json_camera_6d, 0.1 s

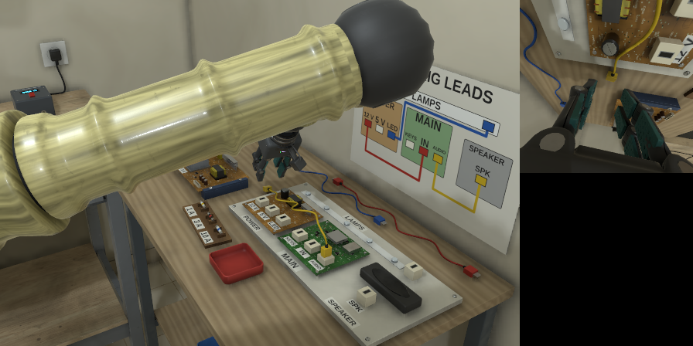R 22 -14 1234, -18 49 86, -94 17 -29, 41. Base. Camera 645, -1 -88 -47
{"arm": {"position": [0.022, -0.014, 1.234], "rotation": [0.282, 0.858, -0.430, -0.943, 0.165, -0.288], "gripper": 0.041}, "base": [0.000, 0.000, 0.000]}

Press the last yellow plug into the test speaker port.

{"arm": {"position": [0.021, -0.009, 1.240], "rotation": [0.276, 0.858, -0.434, -0.946, 0.164, -0.279], "gripper": 0.036}, "base": [0.000, 0.000, 0.000]}
